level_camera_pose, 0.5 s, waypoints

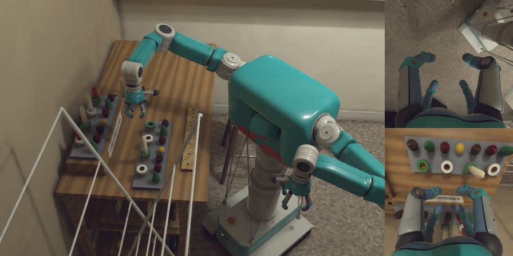R -236 1119 1247, -1 100 0, -72 -1 -70, 42, tips 0 -27 123, 27 0 124, 0 28 123, -27 0 123. L 347 1137 813, 1 100 0, -63 1 78, 70, tips 0 42 123, 41 0 123, 0 -41 123, -42 0 123. Base. Camera 2100, 0 70 72, 100 0 0
R441780562499600500428499430042t500500500i500500500m500500500r500500500 L587784453501600500437501578070t500500500i500500500m500500500r500500500 B500500500

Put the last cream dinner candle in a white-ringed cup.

R425782608500600499426499433042 Li501500500m500499500r499500500
